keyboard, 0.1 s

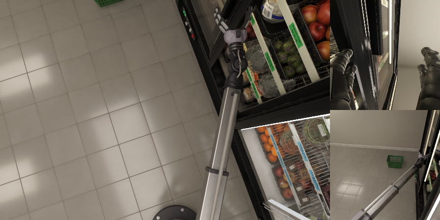R 300 999 565, -3 0 100, -100 0 -3, 126, tips 18 -68 149, 18 74 147, -18 74 147, -18 -68 149. Camera 2219, 0 99 13, 100 0 0

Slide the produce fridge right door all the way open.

> a8 thumb 0 -1 -1 ring 0 -1 -1
